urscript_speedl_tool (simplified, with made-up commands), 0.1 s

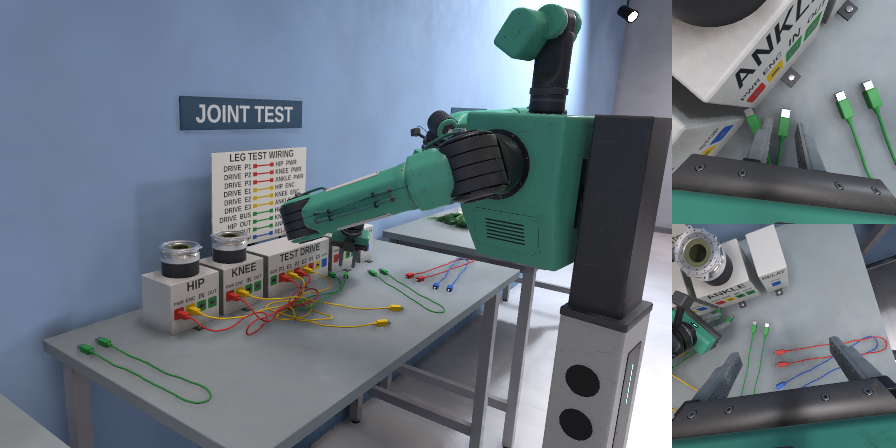R 264 244 1665, -27 93 26, 69 1 72, 110. L 55 487 1593, -6 92 38, 99 10 -9, 29. Camera 537, 1 22 97, 100 -4 0

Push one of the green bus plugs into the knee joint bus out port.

right: speedl(in_tool([0.000, 0.000, 0.000, 0.00, 0.00, 0.00]), a=5)
right: rq_move(0)
left: speedl(in_tool([-0.037, 0.008, 0.092, 0.00, 0.00, 0.00]), a=5)
left: rq_move(188)
